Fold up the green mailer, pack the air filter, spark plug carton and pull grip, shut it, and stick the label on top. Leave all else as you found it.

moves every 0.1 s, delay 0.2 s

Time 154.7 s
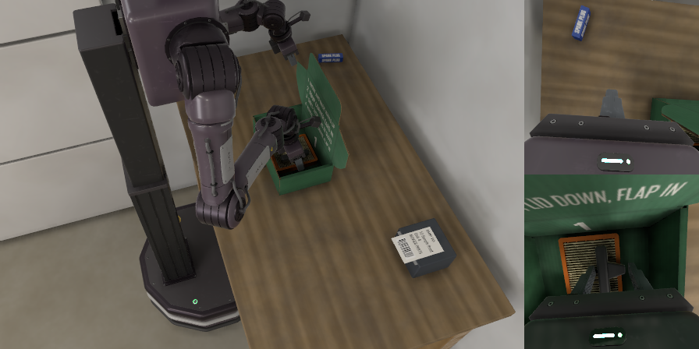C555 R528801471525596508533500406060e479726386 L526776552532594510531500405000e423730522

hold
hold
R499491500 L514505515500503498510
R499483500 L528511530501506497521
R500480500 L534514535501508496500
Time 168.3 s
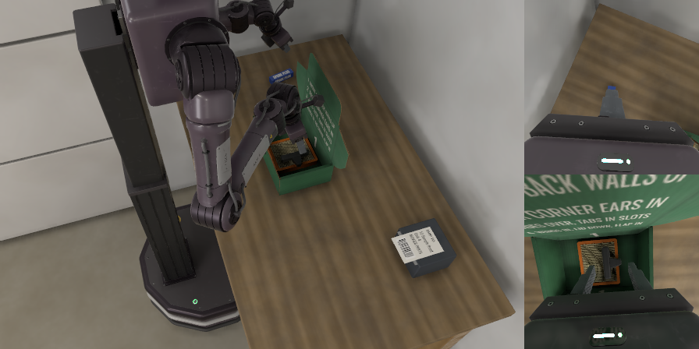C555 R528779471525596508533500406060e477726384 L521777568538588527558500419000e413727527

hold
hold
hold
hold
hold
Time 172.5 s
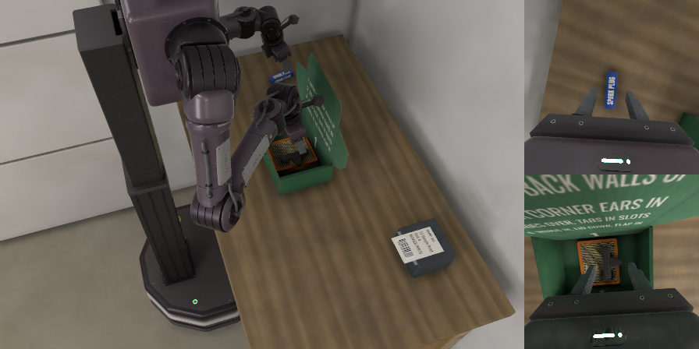C555 R528779471525596508533500406060e477726384 L517792566523596513551499414052e423731521

L499499501
L499500501
hold
hold
hold
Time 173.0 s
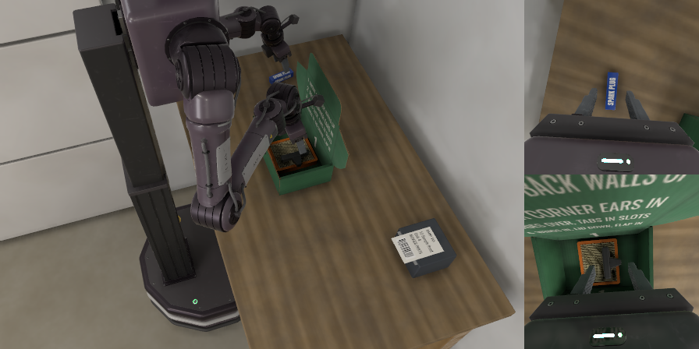C555 R528779471525596508533500406060e477726384 L517793566523596513551499414052e423731521

hold
L499499500
hold
hold
hold
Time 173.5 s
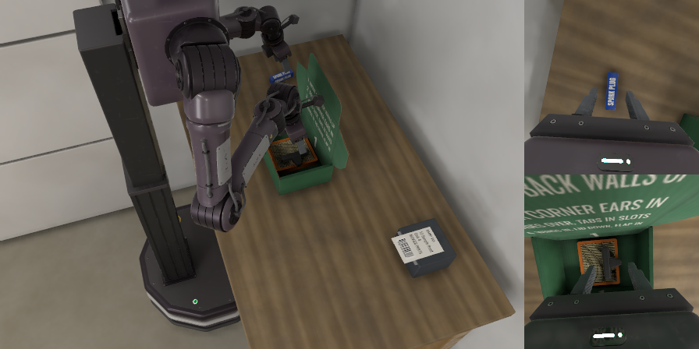C555 R528779471525596508533500406060e477726384 L517793566523596513551500414052e424731521

L499516499500499501497
L499531498
L499532500
L499524500
L499512499
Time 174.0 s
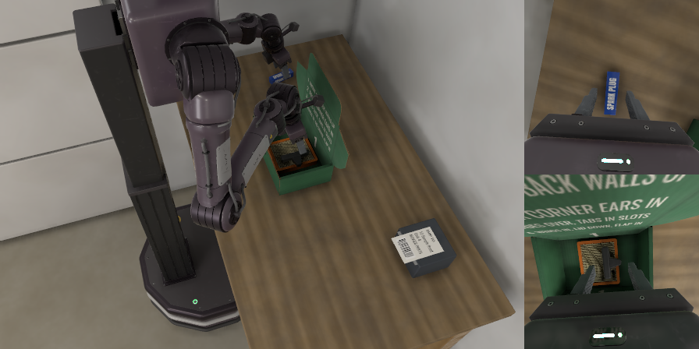C555 R528779471525596508533500406060e477726384 L517801566522597513552500414052e424731523

L499503499
hold
L499499499501500500497
hold
L499499500500500500497
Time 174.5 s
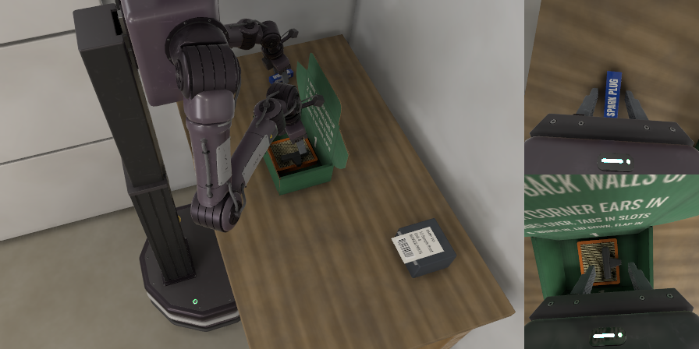C555 R528779471525596508533500406060e477726384 L517806566522597513552500414049e424731525

hold
L500499499500500500497
hold
L499500500500500500497
hold
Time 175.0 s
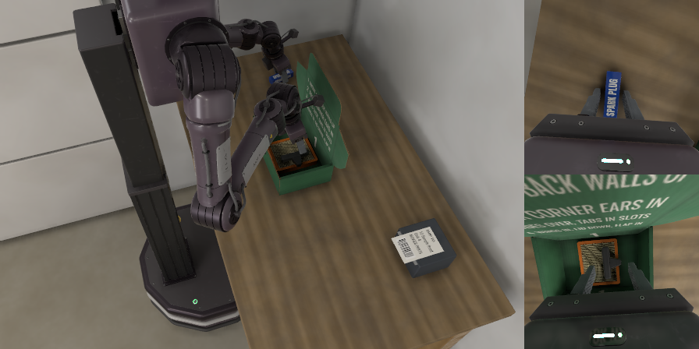C555 R528779471525596508533500406060e477726384 L517806566522597514552501414040e424731525

L499499500500500500497
hold
L499499499500500500497
hold
L499500499500500500497
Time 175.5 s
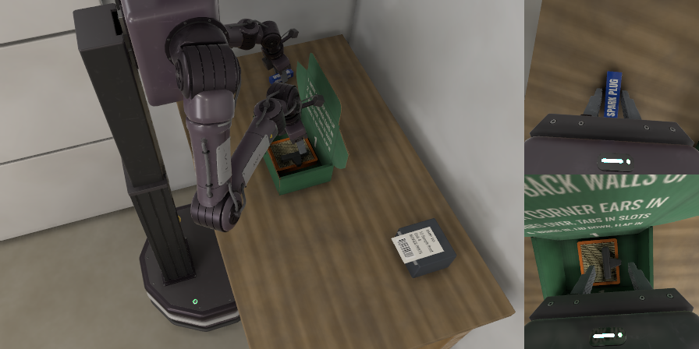C555 R528779471525596508533500406060e477726384 L517806566522597514552501414031e424731525

hold
L500499500500500500497
hold
L499499499500500500497
hold
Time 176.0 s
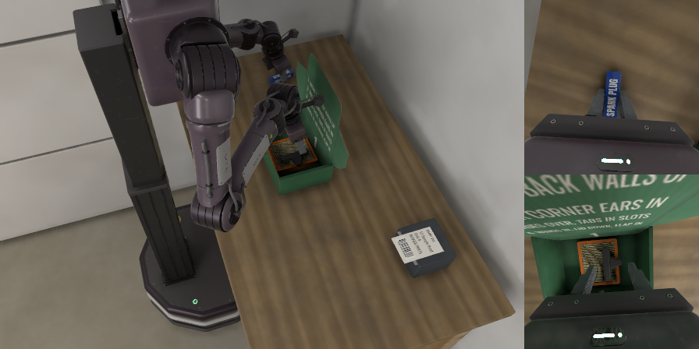C555 R528779471525596508533500406060e477726384 L517806566521597514552501414025e424731525

L499499499500500499497
hold
L499500500
hold
hold
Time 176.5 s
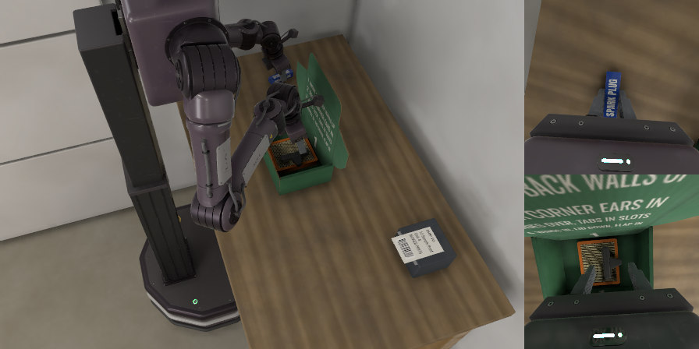C555 R528779471525596508533500406060e477726384 L517806566522597513552500414024e424731525

hold
L499499500500500500497
hold
hold
L500487499
L500473498
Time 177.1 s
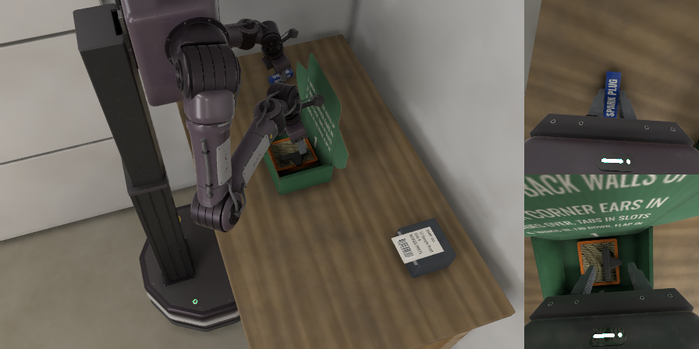C555 R528779471525596508533500406060e477726384 L517806566522597513552500414024e424731525

L498467492500501500500
L496466485500502500500
L494466474500504500500
L492466465500505500500
L491466461500506500500
